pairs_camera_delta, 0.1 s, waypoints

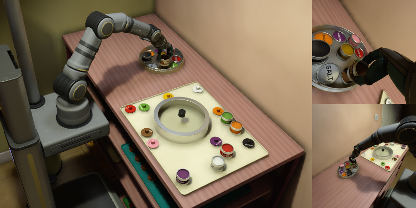R 41 -232 1837, -5 73 68, 72 -44 53, 43, tips 13 11 104, 18 66 106, 3 67 106. Base. Camera 1141, 5 -74 -67

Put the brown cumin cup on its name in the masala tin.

position x=-1 y=+21 z=+19 rotation rx=-0.4 ry=-0.1 rz=-0.2 grip=-15 thumb thumb_x=+0 thumb_y=+11 thumb_z=-1 index index_x=+0 index_y=-8 index_z=-2 middle middle_x=+0 middle_y=-6 middle_z=-1 | base forward=+1 left=+1 turn_left=+0.0
